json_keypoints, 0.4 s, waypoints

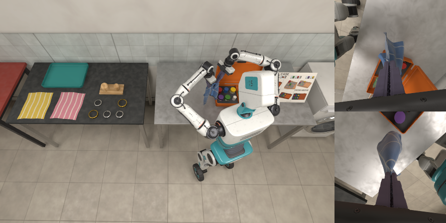R 428 -22 375, -5 27 -96, -98 -18 0, 2. L 412 62 375, 5 -27 -96, 99 17 0, 2. Base. Camera -288 673 1530, 45 -17 -87, -36 -93 -1
{"right": {"points": [433.5, -54.2, 490.5, 438.5, -19.7, 375.1, 416.8, -23.6, 375.1]}, "left": {"points": [406.6, 95.3, 490.3, 423.1, 64.3, 375.0, 401.2, 60.6, 375.0]}, "base": [0.0, 0.0, 0.000]}

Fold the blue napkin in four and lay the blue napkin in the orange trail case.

{"right": {"points": [433.1, -54.7, 493.9, 454.7, -17.4, 378.6, 400.4, -26.9, 378.6]}, "left": {"points": [406.6, 95.3, 490.3, 424.2, 64.5, 375.0, 400.1, 60.4, 375.0]}}
